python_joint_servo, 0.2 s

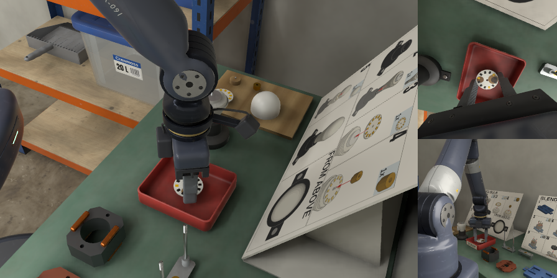R joints -5 46 99 -1 35 -5, 466 32 28, 0 -1 -100, 17 -98 1, 47. Torso joints 514. Camera 493 -394 547, 1 71 -70, 100 3 3
arm.servo_j([-0.081, 0.800, 1.735, -0.012, 0.612, -0.085])
arm.gripper.move(0.047)
torso.move(0.514)

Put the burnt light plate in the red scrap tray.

arm.servo_j([-0.082, 0.824, 1.734, -0.012, 0.587, -0.084])
arm.gripper.move(0.042)
